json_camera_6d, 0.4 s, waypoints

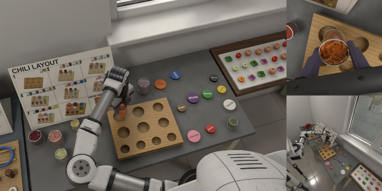R -95 49 1226, -2 54 84, 66 -63 41, 52. Base. Camera 1165, 3 -54 -84
{"arm": {"position": [-0.095, 0.049, 1.226], "rotation": [-0.751, -0.564, 0.343, 0.660, -0.626, 0.415], "gripper": 0.052}, "base": [0.000, 0.000, 0.000]}

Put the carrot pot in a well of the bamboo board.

{"arm": {"position": [-0.105, 0.057, 1.226], "rotation": [-0.757, -0.560, 0.335, 0.652, -0.631, 0.420], "gripper": 0.042}, "base": [0.000, 0.000, 0.000]}
